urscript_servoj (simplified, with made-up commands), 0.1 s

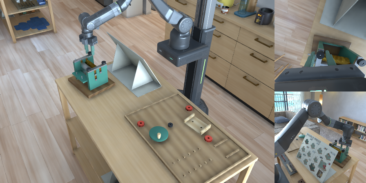R joints 7 56 55 0 70 147, 695 -143 178, -1 0 -100, -45 89 0, 36. Torso joints 491. Base. Camera 1239 1306 1073, -41 -66 -63, -85 53 0
servoj([0.1216, 0.9719, 0.9549, 0.0011, 1.2192, 2.5571])
rq_move(171)
set_torso([0.491])
set_base([0.000, 0.000, 0.0000])

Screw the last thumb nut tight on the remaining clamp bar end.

servoj([0.1117, 0.9425, 0.9457, -0.0026, 1.2506, 2.5771])
